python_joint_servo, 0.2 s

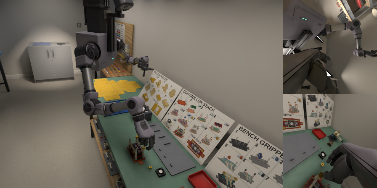R joints 19 25 96 4 -84 32, 552 -469 120, 0 -1 -100, 84 -55 0, 24, tips 15 27 125, 22 67 125, 5 67 125, -11 40 66, -27 37 60. L joints -11 53 138 158 -36 -166, 358 107 349, 74 -64 18, 66 65 -39, 96, tips 15 12 123, 26 -105 124, 5 -106 125, -16 -106 122, -40 -102 103. Torso joints 471. Base. Camera 694 -1106 727, -26 86 -44, 95 32 7
right.servo_j([0.338, 0.428, 1.681, 0.077, -1.469, 0.559])
right.gripper.move(0.024)
right.move_thumb(0.015, 0.027, 0.125)
right.move_index(0.022, 0.067, 0.125)
right.move_middle(0.005, 0.067, 0.125)
right.move_ring(-0.011, 0.040, 0.066)
right.move_little(-0.027, 0.037, 0.060)
left.servo_j([-0.193, 0.920, 2.414, 2.761, -0.636, -2.902])
left.gripper.move(0.096)
left.move_thumb(0.015, 0.012, 0.123)
left.move_index(0.026, -0.105, 0.124)
left.move_middle(0.005, -0.106, 0.125)
left.move_ring(-0.016, -0.106, 0.122)
left.move_little(-0.040, -0.102, 0.103)
torso.move(0.471)
base.move(0.000, 0.000, 0.000)

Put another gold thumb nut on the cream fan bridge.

right.servo_j([0.342, 0.536, 1.638, 0.346, -1.355, 0.306])
right.move_ring(-0.012, 0.041, 0.065)
